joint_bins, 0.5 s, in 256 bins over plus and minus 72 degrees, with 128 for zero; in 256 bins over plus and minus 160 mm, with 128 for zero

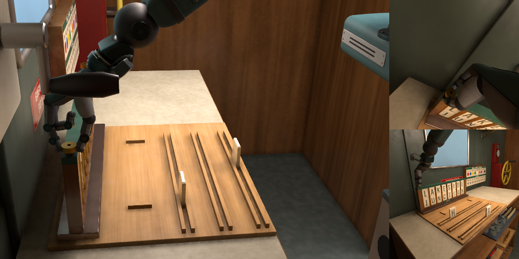R joints -97 70 55 16 21, -66 763 209, -22 5 -97, 16 99 1, 11, tips 14 28 124, 15 62 125, 6 44 68. Torso joints 866. Base. Camera -823 661 597, 89 -14 -43, -14 -99 3

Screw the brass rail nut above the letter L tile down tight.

129 125 160 66 194 0 129 124 129 127 132 130 128 128 125 128 128 128 128
